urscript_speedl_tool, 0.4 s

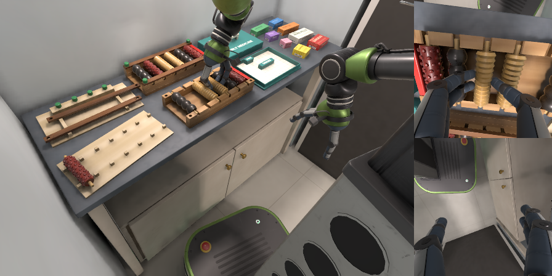R 349 546 492, -11 98 18, -50 -21 84, 126, tips 0 -75 146, 12 74 147, -12 74 147. L 52 498 675, 3 100 3, -73 5 -68, 26, tips 0 22 144, 12 -21 146, -12 -21 146. Base. Camera 1350, 4 76 65, 100 -5 0

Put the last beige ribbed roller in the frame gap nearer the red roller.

speedl(in_tool([0.000, 0.000, 0.000, 0.00, 0.00, 0.00]), a=5) # right
rq_move(0) # right
set_thumb([0.000, 0.000, 0.000]) # right
set_index([0.000, 0.000, 0.000]) # right
set_middle([0.000, 0.000, 0.000]) # right
speedl(in_tool([0.000, -0.002, -0.039, 0.00, 0.00, 0.00]), a=5) # left
rq_move(183) # left
set_thumb([0.000, 0.005, 0.000]) # left
set_index([0.000, -0.003, 0.000]) # left
set_middle([0.000, -0.003, 0.000]) # left
set_base([0.000, 0.000, 0.000])
